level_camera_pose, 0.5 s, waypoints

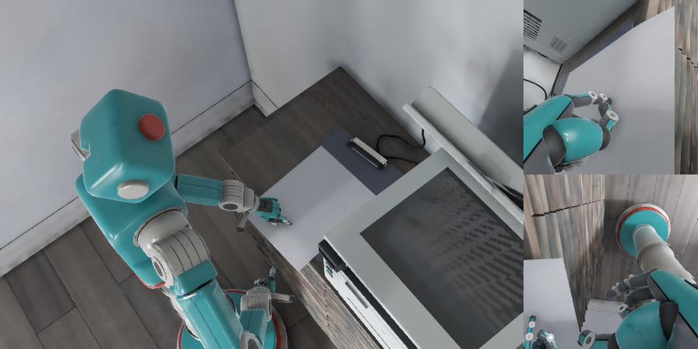R -141 1466 462, 21 29 93, -20 95 -25, 22, tips 10 9 82, 10 53 82, 4 29 49, -7 27 44, -14 25 39. L -142 1516 619, 7 100 -1, -100 7 3, 0, tips 22 -51 62, 19 -73 80, 3 -26 42, -7 -25 39, -14 -25 36. Camera 1523, -10 89 44, 99 11 0
R465867366521529593480595475022t500500500i500500500m500500500r500500500l500500500 L464879405507600499400507503000t500500500i500500500m500500500r500500500l500500500

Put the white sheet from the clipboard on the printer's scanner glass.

R462881386532500595500600500023i500501500m499500500l500500499 L464880405506600500400506503000i500508502l501500501
